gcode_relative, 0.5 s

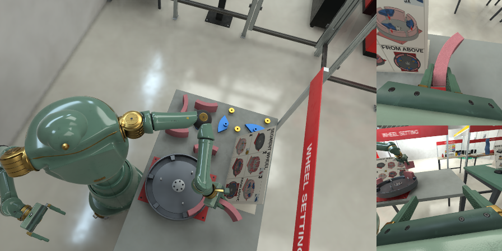R 309 -219 1047, 68 72 -14, 73 -67 13, 110. L 498 528 1028, 48 44 -76, 68 -73 0, 27. Base. Camera 601 214 2307, -39 22 -90, 38 92 6

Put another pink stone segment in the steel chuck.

T2 G91 G1 X-113.4 Y-2.0 Z30.8 A0.6 B-1.2 C-21.3 S0.0
